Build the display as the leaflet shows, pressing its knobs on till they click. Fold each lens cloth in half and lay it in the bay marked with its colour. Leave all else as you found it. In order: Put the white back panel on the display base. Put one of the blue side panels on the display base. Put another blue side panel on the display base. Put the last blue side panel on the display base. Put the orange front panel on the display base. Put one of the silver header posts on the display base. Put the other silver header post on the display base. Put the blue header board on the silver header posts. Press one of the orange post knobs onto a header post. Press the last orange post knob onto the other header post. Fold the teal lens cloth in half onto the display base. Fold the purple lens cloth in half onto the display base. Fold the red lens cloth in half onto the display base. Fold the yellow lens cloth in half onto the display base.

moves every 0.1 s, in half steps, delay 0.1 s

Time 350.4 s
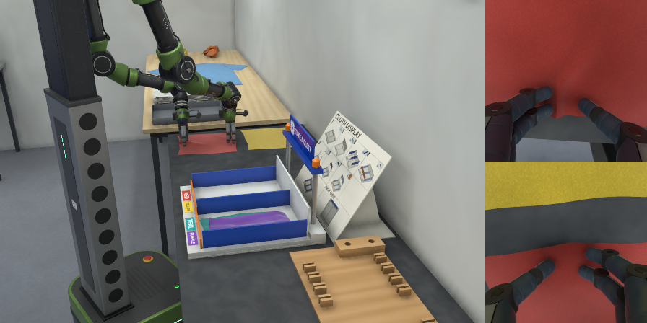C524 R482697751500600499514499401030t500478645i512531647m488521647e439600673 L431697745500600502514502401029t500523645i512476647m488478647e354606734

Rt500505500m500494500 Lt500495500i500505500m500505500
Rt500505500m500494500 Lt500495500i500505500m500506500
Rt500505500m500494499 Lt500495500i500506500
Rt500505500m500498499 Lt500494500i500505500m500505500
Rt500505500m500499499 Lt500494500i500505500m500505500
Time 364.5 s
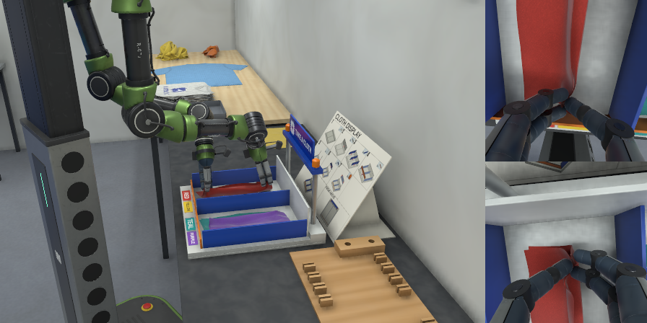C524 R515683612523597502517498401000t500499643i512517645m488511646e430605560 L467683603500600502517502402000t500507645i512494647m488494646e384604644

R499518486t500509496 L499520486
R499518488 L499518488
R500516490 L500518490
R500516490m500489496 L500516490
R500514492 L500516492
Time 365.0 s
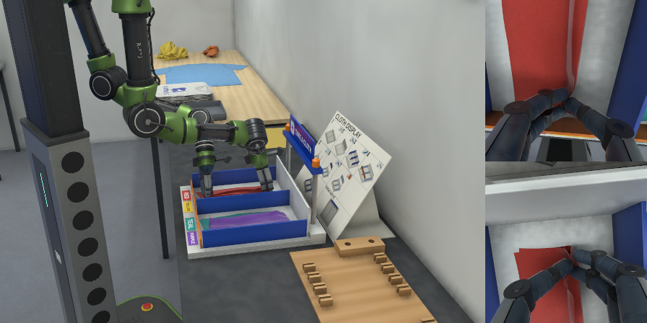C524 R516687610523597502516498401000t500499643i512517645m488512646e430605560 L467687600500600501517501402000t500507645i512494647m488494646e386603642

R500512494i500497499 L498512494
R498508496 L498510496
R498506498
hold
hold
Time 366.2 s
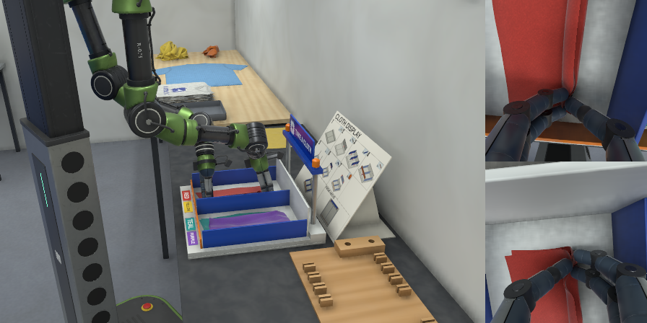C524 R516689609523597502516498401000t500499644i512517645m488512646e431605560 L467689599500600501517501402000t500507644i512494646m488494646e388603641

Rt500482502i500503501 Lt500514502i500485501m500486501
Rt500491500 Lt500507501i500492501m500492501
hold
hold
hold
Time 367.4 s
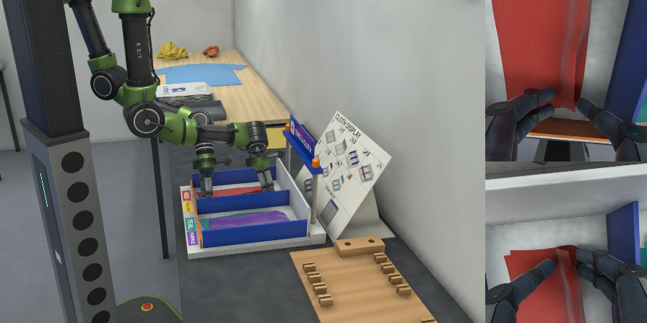C524 R517688607523597502516498401025t500479645i512520647m488521646e430605560 L467688598500600501517501402025t500521645i512480647m488479647e387603641

R497484488 L498486490
R495484488 L496484490
R496482490 L494482492
R494480492 L492480494
R490474496 L490474496
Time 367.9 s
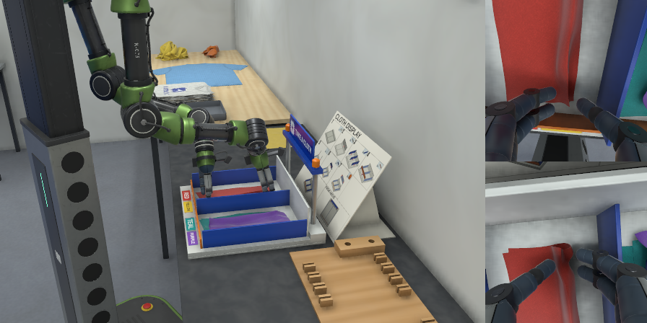C524 R516684605523597502516498401025t500479645i512520647m488521646e428605560 L467684596500600501517501402025t500521645i512480647m488479647e387603641

R488468501 L488470501
R486466503 L486466503
R486466503 L486466503
R488476503 L488476503
hold
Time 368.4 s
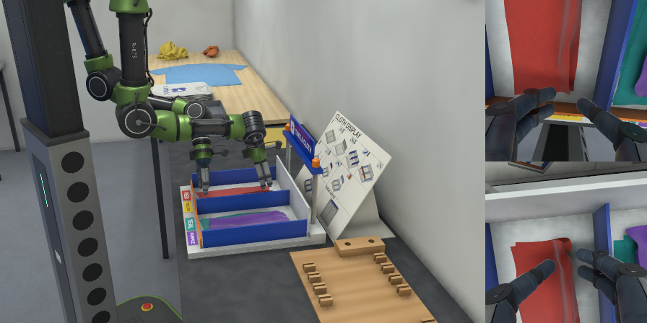C524 R514678605523597502516498401025t500479645i512520647m488521646e425605559 L465678596500600501517501402025t500521645i512480647m488479647e383604642

L496496500
R498498500
hold
hold
L492488510
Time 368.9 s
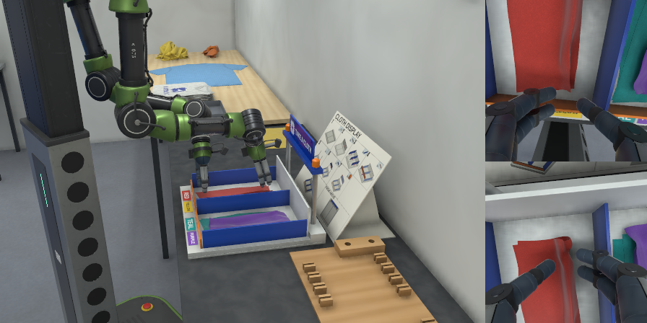C524 R514677605523597502516498401025t500479645i512520647m488521646e424605558 L465677596500600501517501402025t500521645i512480647m488479647e383604642

L487478525
L480462543
R494498502 L475450559
R484498511 L471442575
R475496519 L468440587502500502500
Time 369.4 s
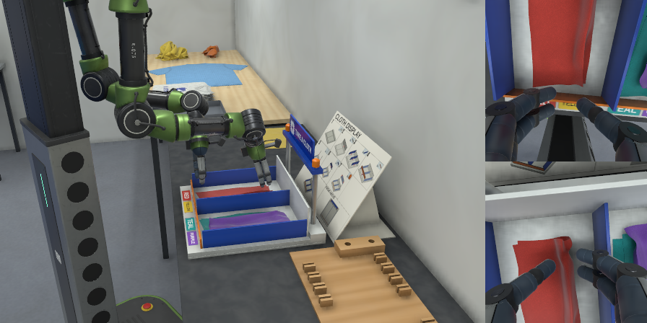C524 R514677605523597502516498401025t500479645i512520647m488521646e424605558 L462671603500600501517501402025t500521645i512480647m488479647e378605645

R465496526 L468446597
R463496526500498500500 L468454603
R459498526 L469462609
R457502522 L471466609
R447506516 L472470605
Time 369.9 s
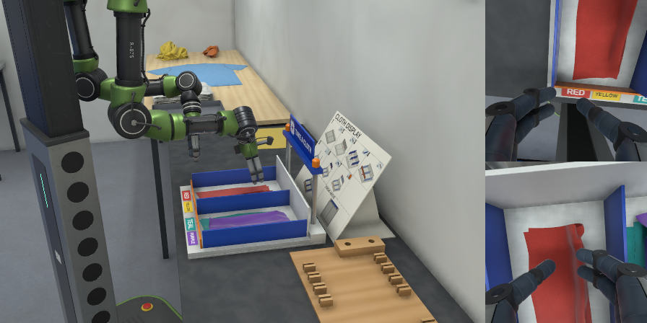C524 R507677610522597502517498401025t500479645i512520647m488521646e421604556 L456661624500600501517501402025t500521645i512480647m488479647e368606649

R436510511 L474474595
R424514505 L479478577
R418518502 L483484559
R414520498 L490490536
R418522498
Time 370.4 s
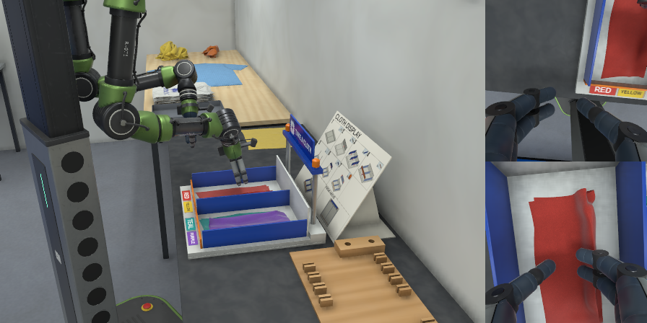C524 R493680612523597502517498402025t500479645i512520647m488521646e414603549 L452656641500600501517501402025t500521645i512480647m488479647e363605648

R430522495
R450522492 L498498500
R469522485
R485524483
R497524480
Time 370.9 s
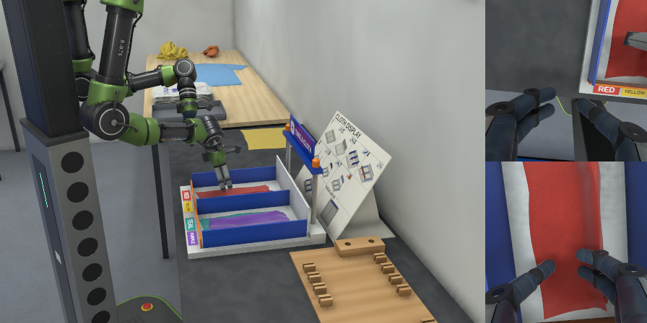C524 R481685610523597502517498402025t500479645i512520647m488521646e409600541 L451656643499600502517502402025t500521645i512480647m488479647e363605648

R503520482
R507516484
R511514485
R516512489
R522508495
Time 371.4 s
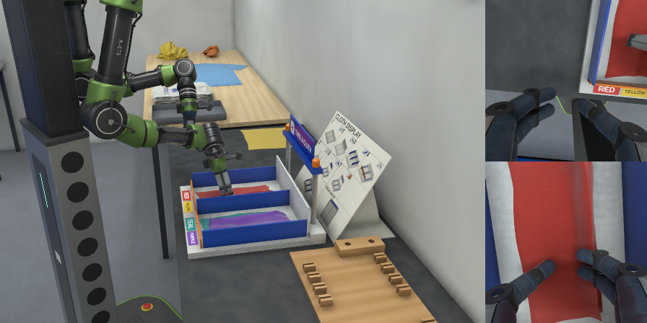C524 R483689607522597502517498402025t500479645i512520647m488521646e408600543 L451656643499600502517502402025t500521645i512480647m488479647e363605648

R528504499
R534500503
R538498506
R540498506
R540500506
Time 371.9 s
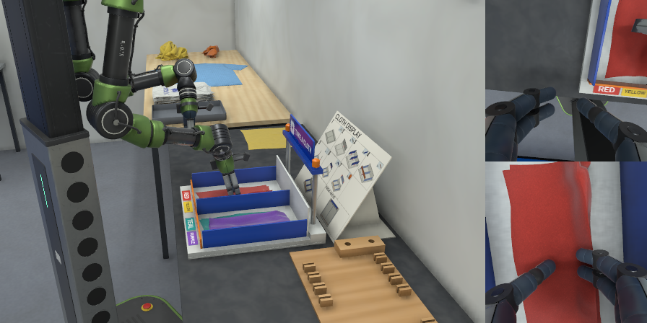C524 R489690607522597502517498402025t500479645i512520647m488521646e411601548 L451656643499600502517502402025t500521645i512480647m488479647e363605648

R540498506
R538500506
R538498506
R538498506
R538498506
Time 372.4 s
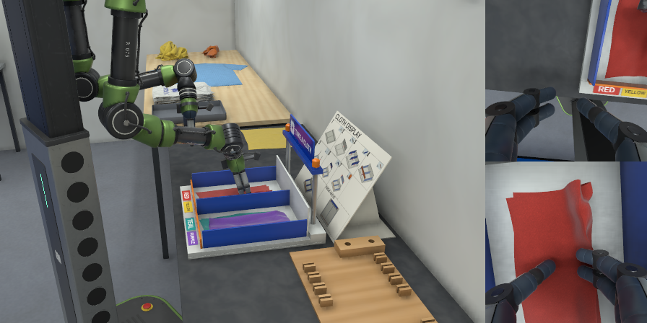C524 R498690609522597502517498402025t500479645i512520647m488521646e416603552 L451656643499600502517502402025t500521645i512480647m488479647e363605648

R538498508
R538498508
R536500508
R536498508
R538498508
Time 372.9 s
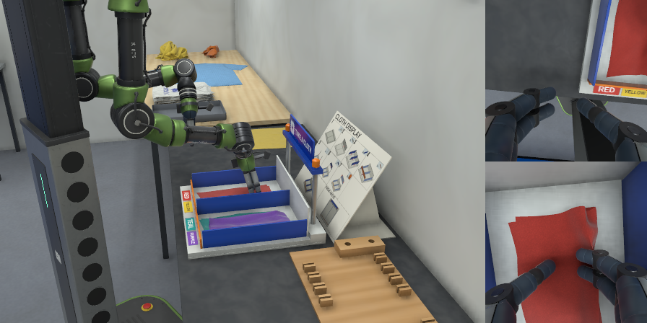C524 R506690610522597502517498402025t500479645i512520647m488521646e423605556 L451656643499600502517502402025t500521645i512480647m488479647e363605648

R538498508
R538498510
R534498509
R524498507
hold
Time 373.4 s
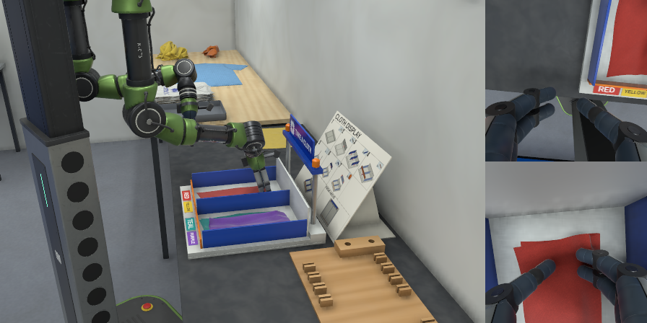C524 R514690612522597502517498402025t500479645i512520647m488520646e430605560 L451656643499600502517502402025t500521645i512480647m488479647e363605648

hold
hold
hold
R498490500
R496482500
R494468500
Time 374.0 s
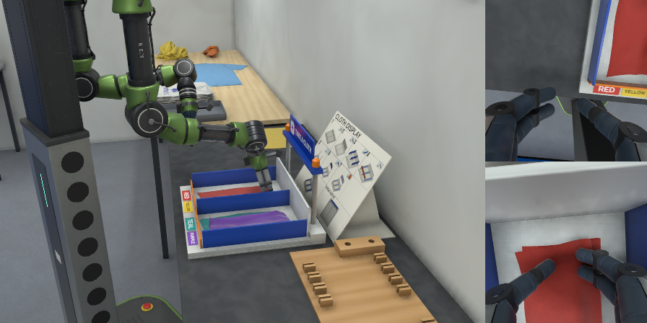C524 R515689613522597502517498402025t500479645i512520647m488520646e432605561 L451656643499600502517502402025t500521645i512480647m488479647e363605648

R492458502
R490448506
R489442513500502500500
R483440527
R480440543
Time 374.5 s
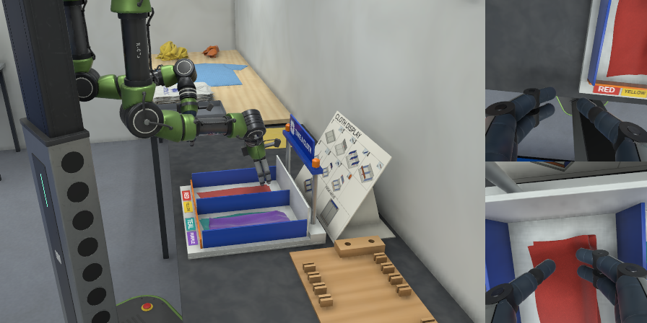C524 R514680614523597502517498401025t500479645i512520647m488521646e429605559 L451656643499600502517502402025t500521645i512480647m488479647e363605648

R473438563
R469436579
R464434592
R464434596
R464438592
